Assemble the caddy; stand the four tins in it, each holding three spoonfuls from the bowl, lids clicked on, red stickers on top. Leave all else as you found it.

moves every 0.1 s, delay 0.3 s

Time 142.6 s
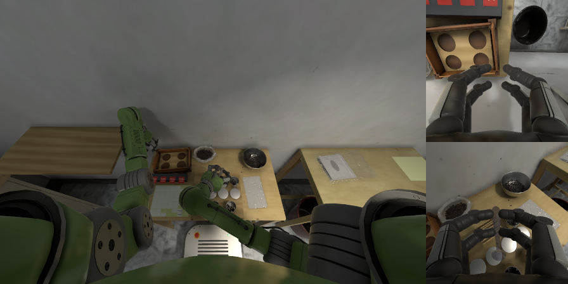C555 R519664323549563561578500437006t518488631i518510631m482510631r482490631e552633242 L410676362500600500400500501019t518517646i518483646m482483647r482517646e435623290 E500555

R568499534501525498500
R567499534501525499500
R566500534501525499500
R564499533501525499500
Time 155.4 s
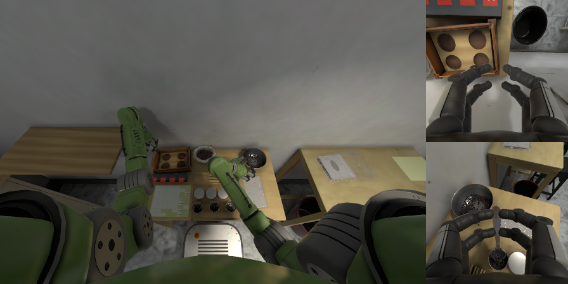C555 R548674328572564527536500407006t518488631i518511631m482510631r482490631e548635248 L410676362500600500400500501019t518517646i518483646m482483647r482517646e435623290 E500555

R529480518499505504500
R539488528499509502500
R545495536500512500500
R549499541500514499500
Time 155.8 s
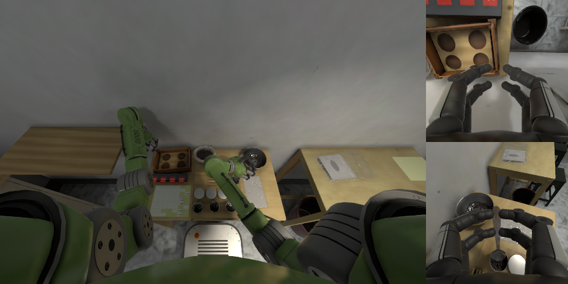C555 R550667329575561527534499406006t518488631i518511631m482510631r482490631e547633249 L410676362500600500400500501019t518517646i518483646m482483647r482517646e435623290 E500555

R550499541501514498500
R549498540501513498500
R546500537501512499500
R536509530501509498500
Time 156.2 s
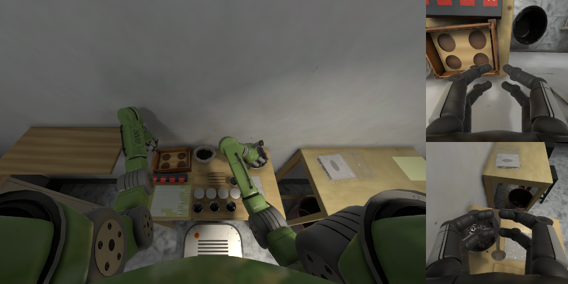C555 R568664343577562513518499402006t518488631i518511631m482510631r482490631e544632262 L410676362500600500400500501019t518517646i518483646m482483647r482517646e435623290 E500555

R525520520501506496500
R513530510501503494500
R505534503501500494500
R500530499501499495500
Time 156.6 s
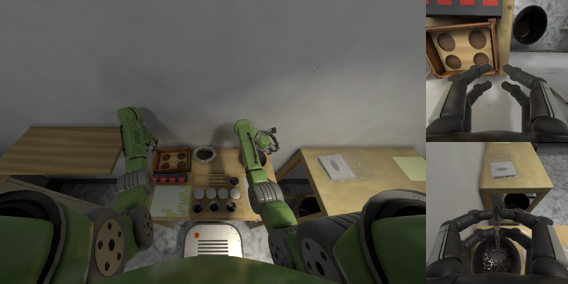C555 R587665358580560499499499400006t518488631i518511631m482510631r482490631e546628282 L410676362500600500400500501019t518517646i518483646m482483647r482517646e435623289 E500555

R500523499501499499500
R502520503501499508500
R504519506501499518500
R502518506501500523500
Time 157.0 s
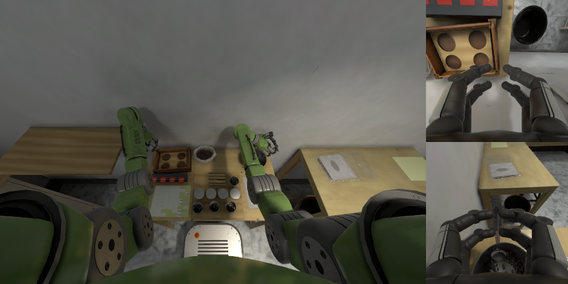C555 R590678361585552496496499400006t518488631i518511631m482510631r482490631e546629288 L410676362500600500400500501019t518517646i518483646m482483647r482517646e435623289 E500555

R499518503501500525500
R495518499500500524500
R492517495500499522500
R491512493501500520500
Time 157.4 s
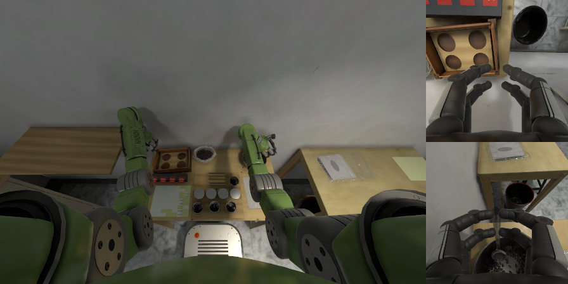C555 R591687363570572497496499400007t518488631i518511631m482510631r482490631e550629289 L410676362500600500400500501019t518517646i518483646m482483647r482517646e435623289 E500555

R492508493501500519500
R495506494500500519500
R498504495500500520500
R500502495500500519500
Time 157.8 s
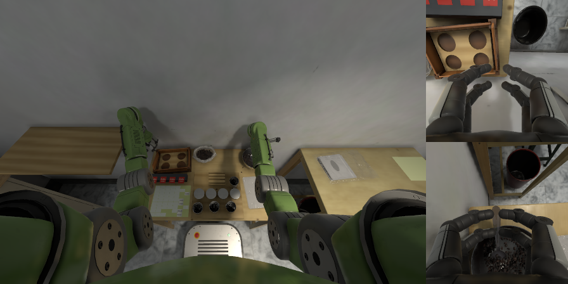C555 R587694362547588497497498400007t518488631i518511631m482510631r482490631e553630287 L410676362500600500400500501019t518517646i518483646m482483647r482517646e435623289 E500555

R501500495500500519500
R504499496500500520500
R505497497501500520500
R506492498501500517500
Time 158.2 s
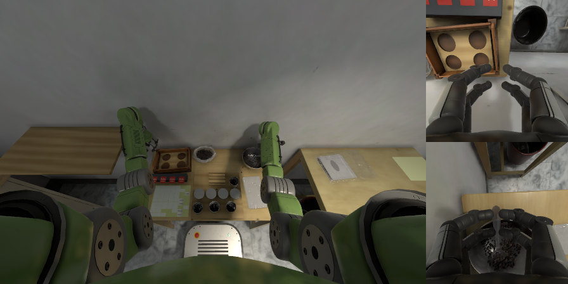C555 R585696360518598497498498400006t518488631i518511631m482510631r482490631e559629286 L410676362500600500400500501019t518517646i518483646m482483647r482517646e435623289 E500555

R504489497500500512500
R497492494500497507500
R489497490500494502500
R481500484500491500500
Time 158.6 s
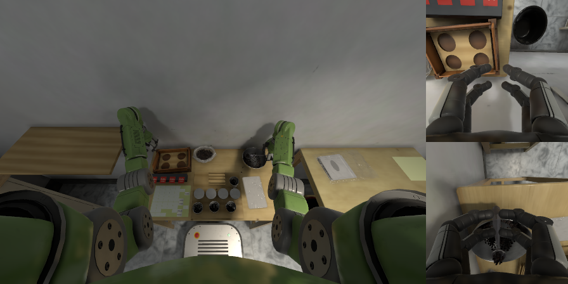C555 R585695359494600498499498400006t518488631i518511631m482510631r482490631e565627287 L410676362500600500400500501019t518517646i518483646m482483647r482517646e435623289 E500555

R475499479500488499500
R471500476500486500500
R470501476500486500500
R469501476500486500500
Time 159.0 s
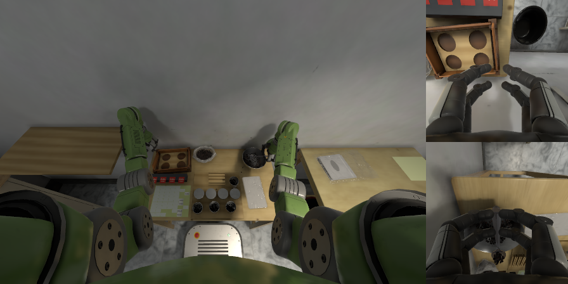C555 R580693354489599497509498400006t518488631i518511631m482510631r482490631e562629281 L410676362500600500400500501019t518517646i518483646m482483647r482517646e435623289 E500555

R469501476500486500500
R468501475499486500500
R467501475499486500500
R466501475500486500500
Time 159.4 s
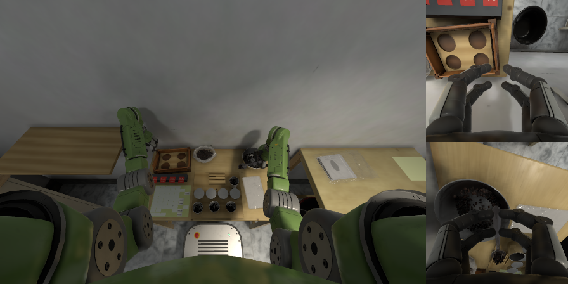C555 R567694345490599496529499404006t518488631i518511631m482510631r482490631e556633270 L410676362500600500400500501019t518517646i518483646m482483647r482517646e435623289 E500555

R465501474500486500500
R465500474500486500500
R464501473500486500500
R463501473500486500500
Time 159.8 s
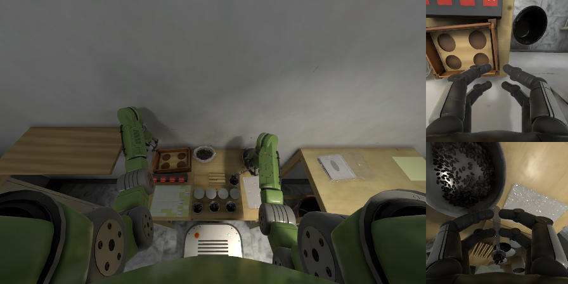C555 R555694335492600494546498411006t518488631i518511631m482510631r482490631e552634262 L410676362500600500400500501019t518517646i518483646m482483647r482517646e435623289 E500555

R463501472500486500500
R464500473500487501500
R466501474499488501500
R473501479499490500500
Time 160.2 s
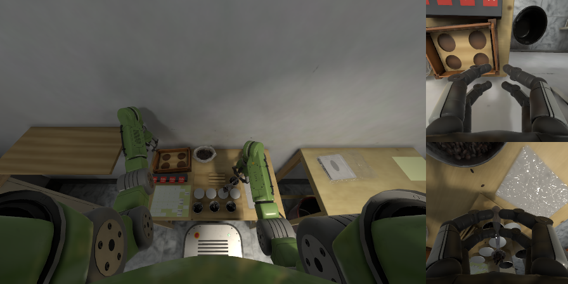C555 R539695324495600493564498423006t518488631i518511631m482510631r482490631e550635252 L410676362500600500400500501019t518517646i518483646m482483647r482517646e435623290 E500555

R481500486500493500500
R491499493500497501500
R498500497
hold
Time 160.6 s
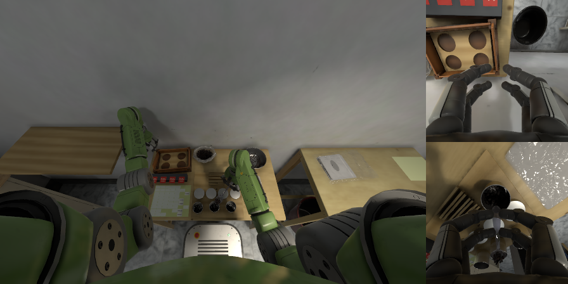C555 R525695314497600492577497436006t518488631i518511631m482510631r482490631e550635245 L410676362500600500400500501019t518517646i518483646m482483647r482517646e435623290 E500555

hold
hold
hold
R499494498506500496500
